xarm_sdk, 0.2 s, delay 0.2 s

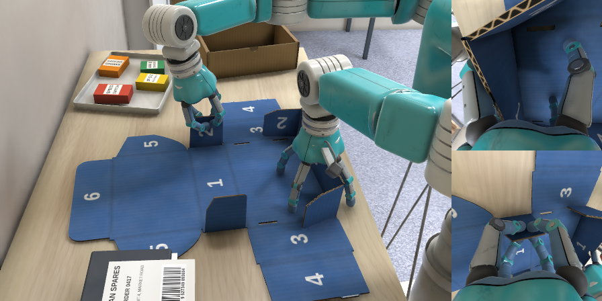R 555 -191 59, -29 1 -96, -63 75 20, 6, tips 0 -11 119, 10 0 118, 0 8 118, -9 0 117. L 398 -21 15, -5 0 -100, 79 61 -4, 126, tips 0 73 122, 71 0 123, 0 -70 123, -71 0 123. Base. Camera 698 552 573, -18 -77 -61, -97 23 0
right.set_servo_cartesian([554.9, -190.5, 58.6, 168.4, -12.6, -137.7])
right.set_gripper_position(44)
right.move_thumb(0.0, -11.4, 118.7)
right.move_index(9.7, 0.0, 118.0)
right.move_middle(0.0, 8.5, 117.8)
right.move_ring(-8.8, 0.0, 117.3)
left.set_servo_cartesian([397.9, -21.4, 14.7, -177.8, -1.6, 127.8])
left.set_gripper_position(850)
left.move_thumb(0.0, 72.6, 122.1)
left.move_index(70.7, 0.0, 123.1)
left.move_middle(0.0, -70.4, 122.8)
left.move_ring(-71.1, 0.0, 122.7)
base.move(0.0, 0.0, 0.0)

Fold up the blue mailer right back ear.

right.set_servo_cartesian([530.6, -188.6, 61.9, 179.6, -1.3, -139.0])
right.set_gripper_position(21)
right.move_thumb(0.0, -11.4, 118.3)
right.move_index(5.9, -1.0, 116.1)
right.move_middle(0.0, 5.5, 115.7)
right.move_ring(-6.4, 0.0, 115.6)
left.set_servo_cartesian([396.7, -19.6, -4.5, -173.5, -3.7, 127.4])
left.set_gripper_position(772)
left.move_thumb(0.0, 56.1, 126.8)
left.move_index(70.4, 0.0, 123.3)
left.move_middle(0.0, -71.3, 122.9)
left.move_ring(-71.9, 0.0, 122.7)
